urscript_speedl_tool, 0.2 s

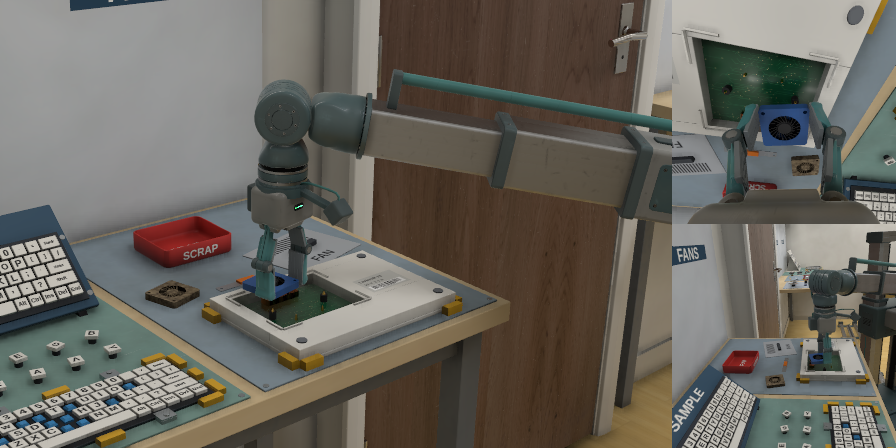R -57 595 1341, 0 100 -1, -59 -1 -80, 54. Base. Camera 653, 1 36 93, 100 -2 0

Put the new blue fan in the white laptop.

speedl(in_tool([0.048, -0.056, 0.037, 0.00, 0.00, 0.48]), a=5)
rq_move(136)
set_base([0.000, 0.000, 0.00])
